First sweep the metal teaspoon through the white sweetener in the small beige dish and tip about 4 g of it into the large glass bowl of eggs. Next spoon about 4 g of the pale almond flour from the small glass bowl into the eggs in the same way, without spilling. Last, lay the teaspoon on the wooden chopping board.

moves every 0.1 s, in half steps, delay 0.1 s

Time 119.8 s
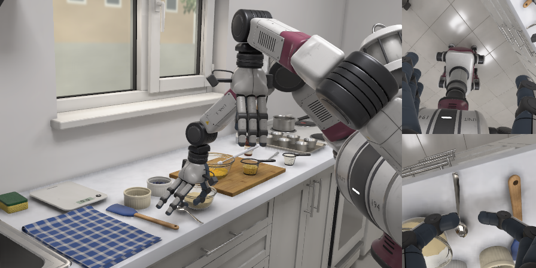C513 R495633554489599504426494433022t500479629i523603629m500519631r477603629e552523520 L524558488499600500489500599126t500576645i523426647m500426647r477426647e560524421

R510502501e504496503
R503502501
hold
hold
hold
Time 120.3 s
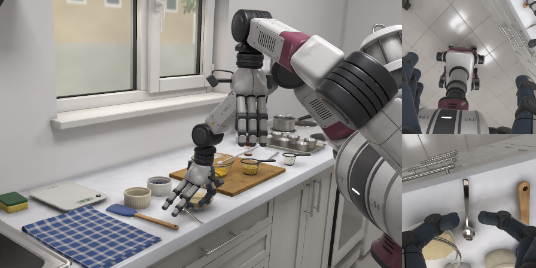C513 R498634554489599504426494433022t500479629i523603629m500519631r477603629e553521521 L524558488499600500489500599126t500576645i523426647m500426647r477426647e560524421

R500508500501500502500
R500520500500502504500
R500534500499504507500
R503542501498504508500
R503540501499502507500
R500532500e486508524
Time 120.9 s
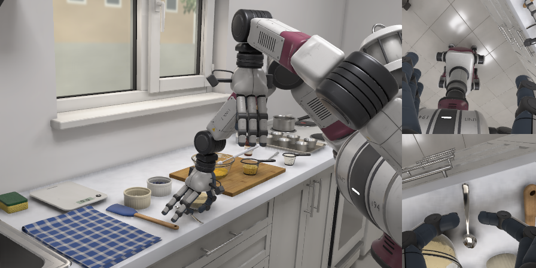C513 R498640554485599504425491435022t500479629i523603629m500519631r477603629e551522524 L524558488499600500489500599126t500576645i523426647m500426647r477426647e560524421

R500524500
R500518500
R500514500
R497514499t500499503
Rt500498504
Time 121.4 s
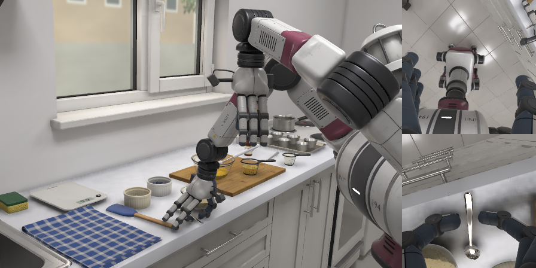C513 R498645555483598505425490435021t500481626i523603629m500519631r477603629e549524528 L524558488499600500489500599126t500576645i523426647m500426647r477426647e560524421

Rt500498505
hold
Rt500497506
hold
Rt500502504m500495500
Rt500502503
Rm500495500
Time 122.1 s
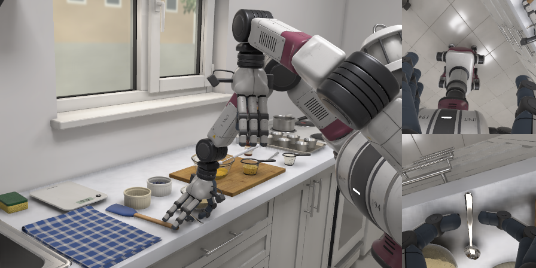C513 R498645555484599505425491435019t500481626i523603629m500518630r477603629e549524527 L524558488499600500489500599126t500576645i523426647m500426647r477426647e559525421

Rm500495500
Rt500501503
Rt500496503m500496501
Rt500496503m500496501
Rm500496501
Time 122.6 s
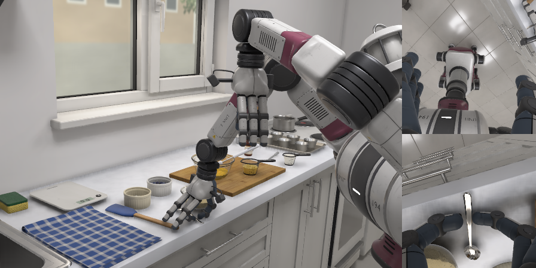C513 R498645555483599505425490435010t500483626i523603629m500511630r477603629e548524527 L524558488499600500489500599126t500576645i523426647m500426647r477426647e559525421

R499512498m500496501
Rm500496501
Rt500500503m500499500
Rt500502502i500497503m500497499r500497503
Rt500503501i500494505m500497498r500494505
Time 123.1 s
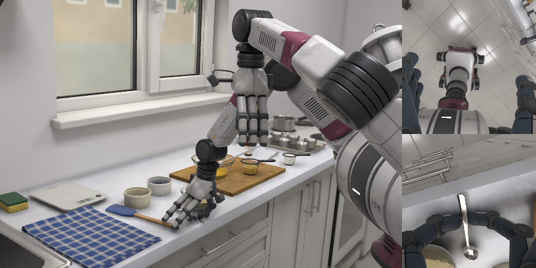C513 R498645554483598505425490435006t500482626i523603629m500506630r477603629e549524527 L524558488499600500489500599126t500576645i523426647m500426647r477426647e560525421

Ri500494505r500494505
Rt500502502i500494505m500497499r500494505
Ri500494505r500494505
Ri500494505r500494505
hold
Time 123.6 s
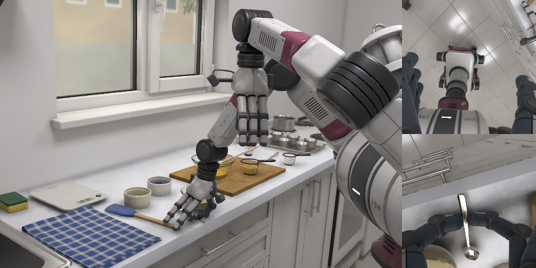C513 R498645555483598504425490435003t500484625i523597634m500505629r477597634e549524528 L524558488499600500489500599126t500576645i523426647m500426647r477426647e560525421

hold
R500508500
R500504500
R500498500
R500492500
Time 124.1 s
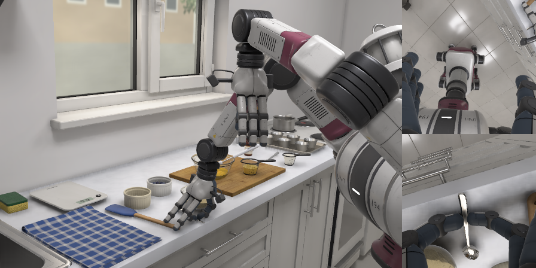C513 R498644554482598504425489435003t500484626i523595636m500505629r477595636e549523528 L524558488499600500489500599126t500576645i523426647m500426647r477426647e560525421

R498482501499502494500t500503500m500496498r500497502
R496470502495502491500m500497500
R493462504493500488500i500501499m500499500r500501499
R491460505491500484500i500502498e500500496
R493466504492500486500i500503498r500501499e498500505
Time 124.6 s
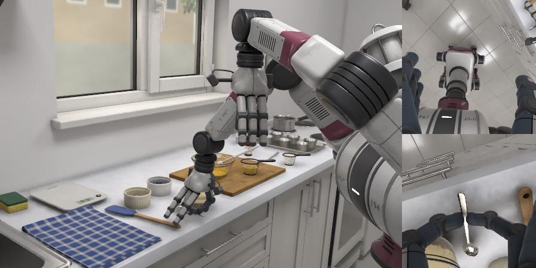C513 R497639555488599501424491436001t500485628i523592638m500504630r477591639e550523525 L524558488499600500489500599126t500576645i523426647m500426647r477426647e560524421

R496476502494500489500t500503499i500504497m500497499
R499488503
R498496501i500504497r500499501
hold
hold
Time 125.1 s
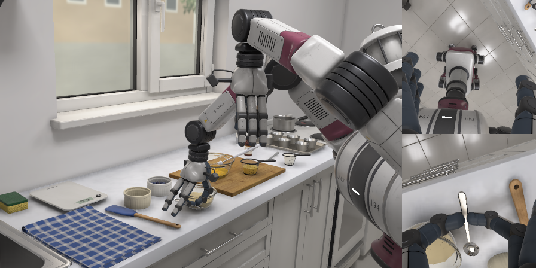C513 R496633555496600497423494436001t500486629i523593637m500505630r477592638e550523526 L524558488499600500489500599126t500576645i523426647m500426647r477426647e560524421

Rm500497499r500501499
Rr500503498
R499500498
R490496499499504498500
R480490497497510499500r500502499
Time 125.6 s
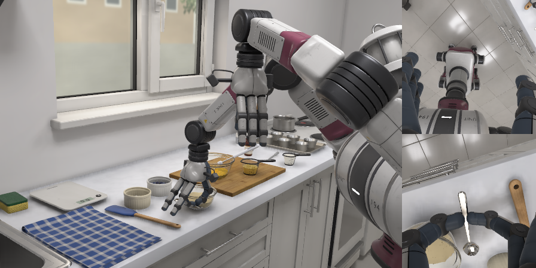C513 R496633555495600497423494436001t500486629i523596635m500505631r477594636e550523526 L524558488499600500489500599126t500576645i523426647m500426647r477426647e560524421

R463482495495518498500
R449474494493524499500
R439470492493528499500
R434470492491530500500e478522510
R433470493491530500500e477522517
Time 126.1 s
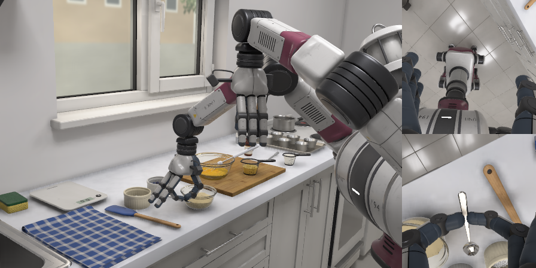C513 R486628554496600493414493450001t500486629i523596635m500505631r477594636e547527524 L524558488499600500489500599126t500576645i523426647m500426647r477426647e560524421

R436470499489530501500t500503498i500499500r500501499
R441472500484526500500t500504498i500499501m500495498
R446476502480524497500i500498501r500499500
R453480505475522495500i500499500m500494497
R455482509472522495500t500504498i500499500r500501500
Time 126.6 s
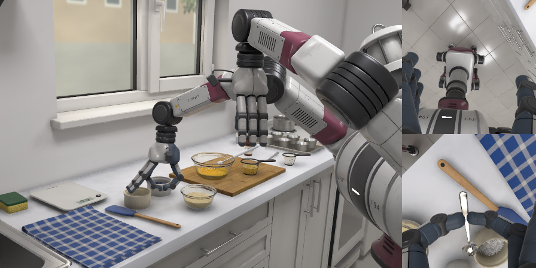C513 R470620553495598482404490474001t500486628i523593637m500505632r477591638e540534531 L524558488499600500489500599126t500576645i523426647m500426647r477426647e560525421

R457482512470520496500i500501499
R458482511471520497500m500495497
R459484513472522499500m500494497r500500499
R460484515472522499500r500497502
R460486519470522500500r500495503
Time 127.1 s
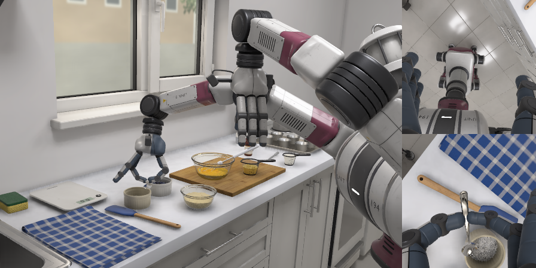C513 R458615555493591459401490496001t500486628i523587641m500505632r477591638e533543547 L524558488499600500489500599126t500576645i523426647m500426647r477426647e560525421

R461486521470522500500i500504497r500494503
R463488520471520502500
R468488520474518503500r500497502
R476492515479514502500
R483494511485510501500m500495497r500498501
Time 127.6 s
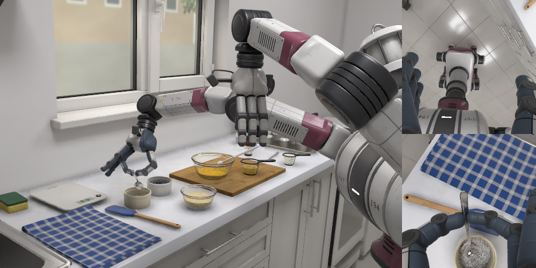C513 R448611560483579440402492517001t500486629i523587641m500505632r477584642e530555563 L524558488499600500489500599126t500576645i523426647m500426647r477426647e560525421

R491498505494506501500t500503499i500506496m500496498r500501499
Ri500508495r500504497
Rr500506497
Ri500505496r500505497
hold
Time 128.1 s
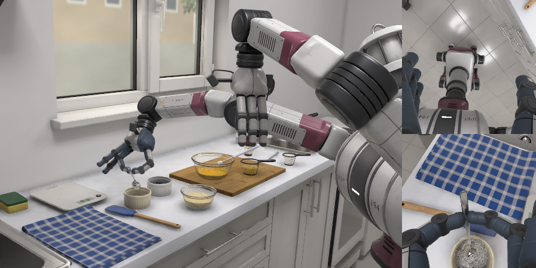C513 R446610561480574436403492522001t500487629i523592638m500505632r477587641e530558566 L524558488499600500489500599126t500576645i523426647m500426647r477426647e560525421

R501502502497500504500
R502508504495502507500i500498501r500502499
R505514509491504512500
R507522512486506517500i500497502e518472517
R508524511484506518500e516478525
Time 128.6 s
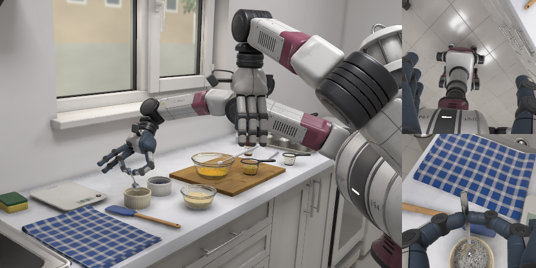C513 R447612562475571434404489524001t500487629i523592637m500505632r477591638e531556566 L524558488499600500489500599126t500576645i523426647m500426647r477426647e560525421

R507526510489506513500e512488523
R504526507493504508500e506500515
R500522504
R501522502
R500520500504498498500
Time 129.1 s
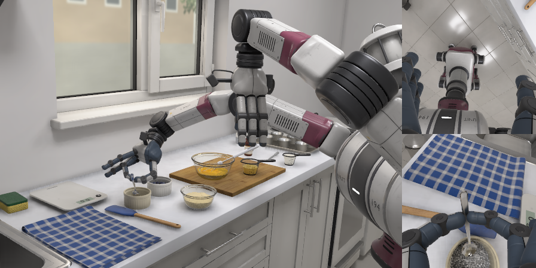C513 R448618564465562429406481529001t500487629i523591638m500505632r477591638e534553571 L524558488499600500489500599126t500576645i523426647m500426647r477426647e560524421

R499518498511498499500
R499516498520498498500
R501516497526498497500
R501518497528498496500
R500518500529498495500
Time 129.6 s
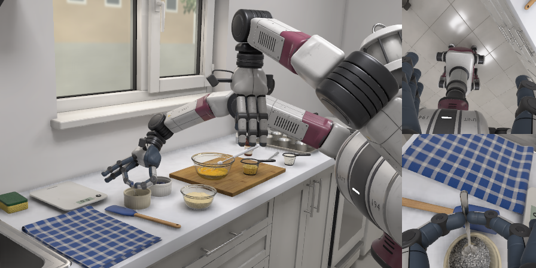C513 R448623564468570437405479525001t500487629i523591638m500505632r477591638e532553567 L524558488499600500489500599126t500576645i523426647m500426647r477426647e560524421

R498516501528498496500
R499514503523496497500
R500514504520496496500
R499512507518498495500
R500510509516498496500
